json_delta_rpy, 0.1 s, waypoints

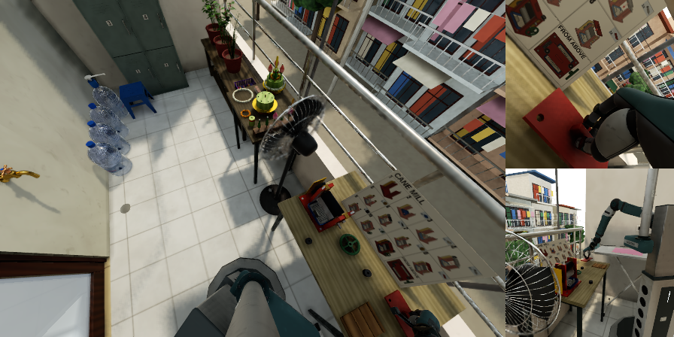R 494 420 51, 14 -9 -99, 56 83 1, 6, tips 16 35 124, 22 56 125, 3 57 125. Base. Head 125 61. Camera -97 227 895, -28 40 -87, 82 57 0

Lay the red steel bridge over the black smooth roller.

{"arm": {"position": {"x": 3.3, "y": 2.3, "z": 16.0}, "rotation": {"roll": 7.7, "pitch": 10.8, "yaw": -17.6}, "grip": 0.00, "thumb": {"thumb_x": 2.8, "thumb_y": 23.6, "thumb_z": -9.7}, "index": {"index_x": -2.0, "index_y": -15.6, "index_z": -6.7}, "middle": {"middle_x": 0.6, "middle_y": -7.8, "middle_z": -3.8}}, "base": {"forward": 0.0, "left": 0.0, "turn_left": 0.1}, "head": {"pan": -0.1, "tilt": 0.0}}
